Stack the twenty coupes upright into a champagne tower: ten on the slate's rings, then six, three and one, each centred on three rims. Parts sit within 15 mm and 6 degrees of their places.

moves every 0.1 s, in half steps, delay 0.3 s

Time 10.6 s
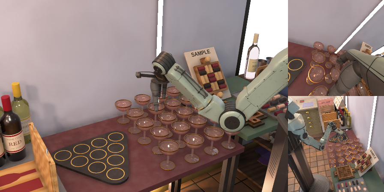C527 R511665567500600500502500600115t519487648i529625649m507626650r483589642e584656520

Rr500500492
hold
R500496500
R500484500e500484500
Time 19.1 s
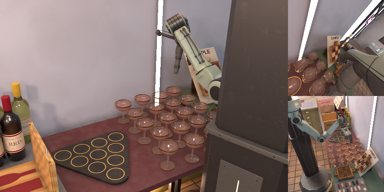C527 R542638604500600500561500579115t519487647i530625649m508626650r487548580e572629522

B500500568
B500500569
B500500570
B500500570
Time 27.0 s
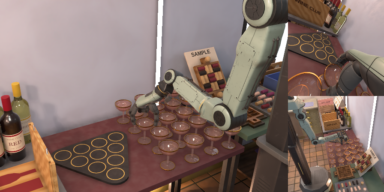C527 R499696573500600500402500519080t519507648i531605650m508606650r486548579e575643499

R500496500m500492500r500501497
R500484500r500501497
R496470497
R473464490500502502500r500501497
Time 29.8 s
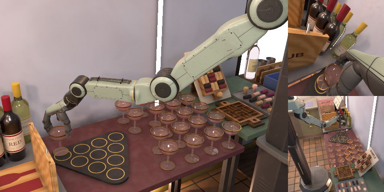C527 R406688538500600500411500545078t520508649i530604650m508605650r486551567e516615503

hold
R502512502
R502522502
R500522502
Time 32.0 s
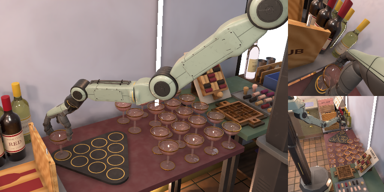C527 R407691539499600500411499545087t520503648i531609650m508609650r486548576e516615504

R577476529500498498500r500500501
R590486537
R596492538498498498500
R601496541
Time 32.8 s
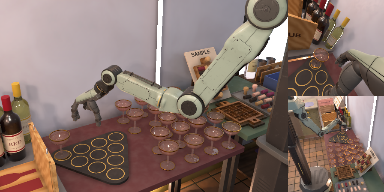C527 R438681551499600500410499544095t519499648i531613650m508613650r486548580e542633503

R605508545500498498500
R605508544
R603506543
R603506541500498498500
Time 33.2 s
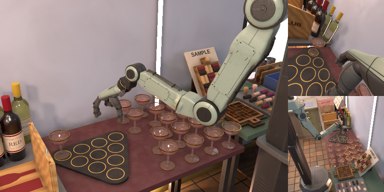C527 R461681561499600500409499542095t519499648i531613650m508613650r486548580e557639502

R603508541
R603508543
R603508543498498498500
R601510543
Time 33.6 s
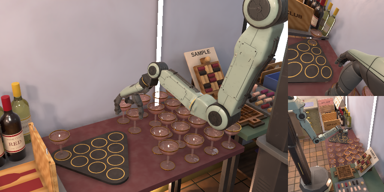C527 R484683570499600500409499541095t519499648i531613650m508613650r486548580e569642499

R601512541
R599512541500498498500
R588512537
R570514530
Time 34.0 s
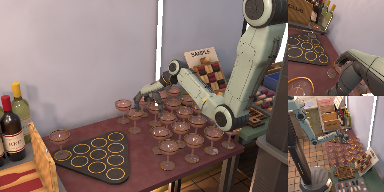C527 R507685580499600500408499540095t519499648i531613650m508613650r486548580e576643498

R547514521
R527512512
R512506504
hold
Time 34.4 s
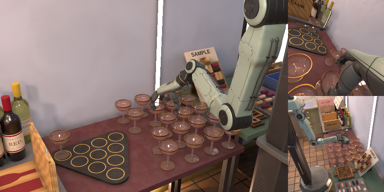C527 R524687587499600500408499539095t519499648i531613650m508613650r486548580e580643499

hold
R498516500
R498532500t500502500i500499500m500499500
R498534500500498500500t500505501i500498500m500498500r500500499
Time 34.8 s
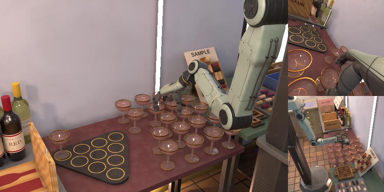C527 R527689588500600500408500539095t519499648i531613650m508613650r486548580e580643499

R500526500t500502500i500499500m500499500r500500501
R500516500t500504500i500496500m500496500r500500501
R500510500t500506500i500493500m500493500
Rt500509500i500490500m500490500
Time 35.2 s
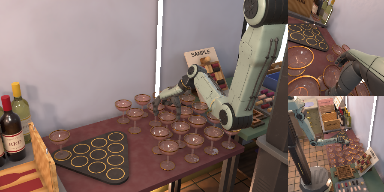C527 R526695588500600500408500538091t520502649i531611650m508612650r486548579e580643499

Rt500504500i500495500m500495500
Rt500501500i500499500m500500499r500500499
Rt500506500i500498500m500498499r500500498
Rt500512500i499495500m500496499r500500496
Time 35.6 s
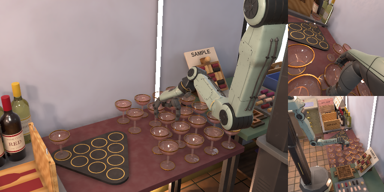C527 R527697588500600500408500538080t520506649i531604650m508605650r486548580e580643499

Rt500513500i499494500m500494500
Rt501514500i499492500m500492500r500500496
Rr500500497
R500496500r500500497
R500482500r500501497
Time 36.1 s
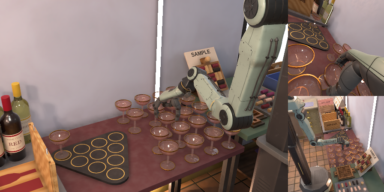C527 R527697588500600500408500538078t519508649i531605650m508605650r486548576e580643499

R500464500
R498442498r500501497
R493422493
R484408486500498500500t500514500r500501497
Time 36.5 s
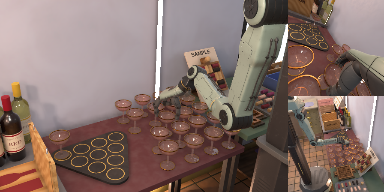C527 R527694588500600500408500538078t520508649i531604650m508604650r486549572e580643499

R473404476
R457414461
R441428449498498500500r500501499
R430450439
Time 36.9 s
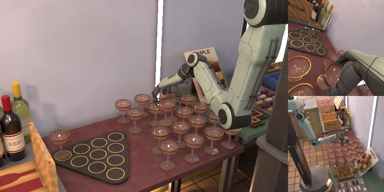C527 R524676586500600501407499538077t520508649i531604650m508604650r486550569e580643500

R423470432500498500500
R422490428
R422502428498498500500
R419512430
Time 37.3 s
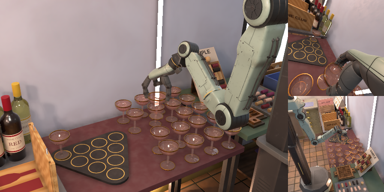C527 R511662574500600500407500537078t520508649i531604650m508604650r486551567e577643500

R419518430500498502500
R421524430
R423528430500498502500
R425532433
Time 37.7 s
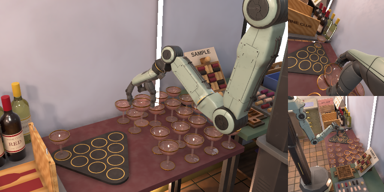C527 R493664558501600500407501536078t520508649i531604650m508604650r486551567e574643495

R423532432500498502500
R421534430500496502500
R423534432
R425538435
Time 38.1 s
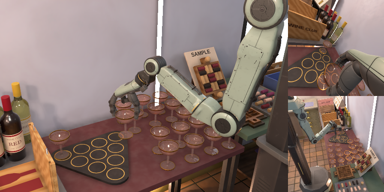C527 R476670542501600500406501535078t520508649i531604650m508604650r486551567e572644491

R429542435500498502500
R437542444
R449540458
R467534475
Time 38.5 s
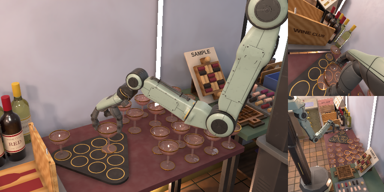C527 R459678527501600501406501533077t520508649i531604650m508604650r486551567e566643490

R484528488
R497516495500498502500
hold
hold
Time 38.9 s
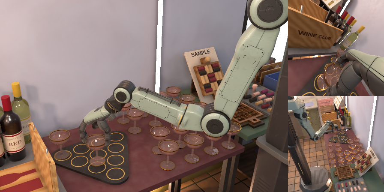C527 R449686518501600501405501533077t520508649i531604650m508604650r486551567e561642489

hold
R500512502
R499526504498500502500
R502526502
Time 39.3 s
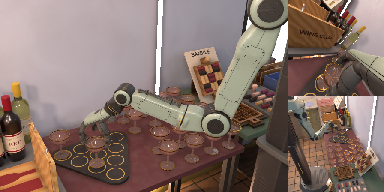C527 R449688518500600501405500532077t520508649i531604650m508604650r486551567e561642489

R502516500
R500510500
R500506500t500510500i500494500m500495499
R500502500t500503500i500498500m500498500
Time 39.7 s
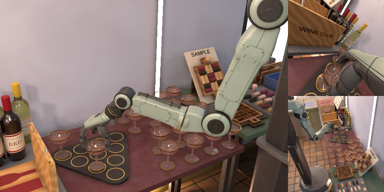C527 R449692519500600499405500532077t520508649i531604650m508604650r486551567e561642489

Rt500499500i500501500m500501500
hold
Ri500501500m500501500
Rt500499500i500501500m500501500
Rt500498500i500503500m500503500
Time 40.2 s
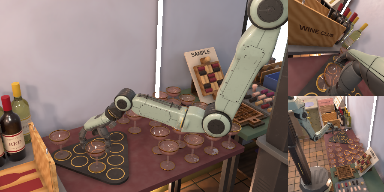C527 R449694519499600500405500532081t520506649i531605650m508605650r486551567e562642489

Rt500497500
Rt500499500r500499502
Rr500499506
R500496500r500497508
R500484500r500498508
R504470503t500499500i500502500m500502500r500499506
R523458511t500495500i500505500m500505500
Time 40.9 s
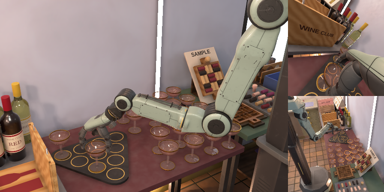C527 R449694519500600500405500532086t520504649i531608650m508608650r486550572e562642489

R547458523500498498500
R571472537t500497500r500500501
R588490547500498500500
R594500550500498500500
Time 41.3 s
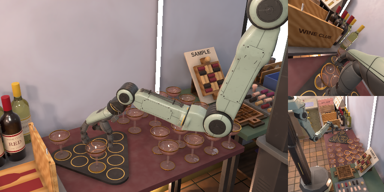C527 R452687520499600500405499532092t519501649i531612650m508612650r486548579e563642489

R594502548500498498500
R594504548500496498500
R596504550
R596504550500498498500
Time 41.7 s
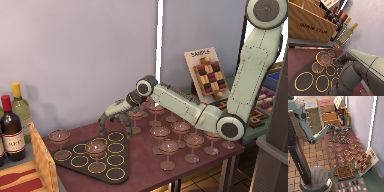C527 R471684530499600500405499530095t519499649i531613650m508613650r486548580e575644487

R596504550500498498500
R595504552500498498500
R592506550500498498500
R581508542500498498500
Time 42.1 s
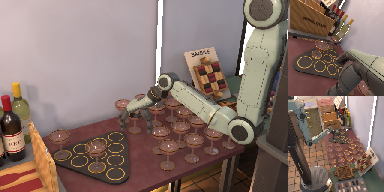C527 R492685541499600500404499528095t519499649i531613650m508613650r486548580e585645482

R568512536500498498500
R545516525
R524518514
R509512505
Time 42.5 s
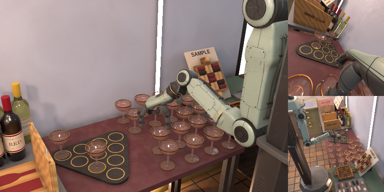C527 R511686552499600500403499526095t519499649i531613650m508613650r486548580e588645478

hold
hold
R500500500
hold
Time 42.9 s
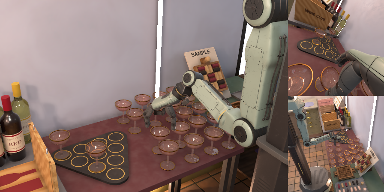C527 R516689554499600500403499526095t519499649i531613650m508613650r486548580e588645477

hold
hold
R500500502
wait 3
R500516500
